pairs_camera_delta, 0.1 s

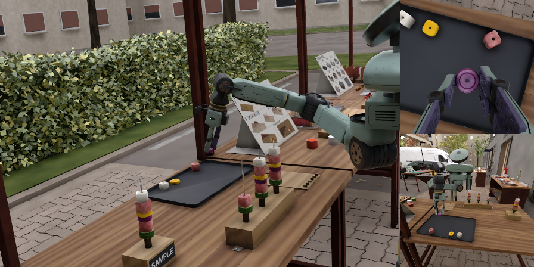R 35 46 1818, -19 92 34, 33 -26 91, 34. Base. Camera 1437, -9 -97 -24

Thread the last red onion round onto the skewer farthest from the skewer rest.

position x=+7 y=-5 z=-57 rotation rx=-0.7 ry=-2.2 rz=-1.1 grip=-34 | base forward=+0 left=+0 turn_left=+0.0
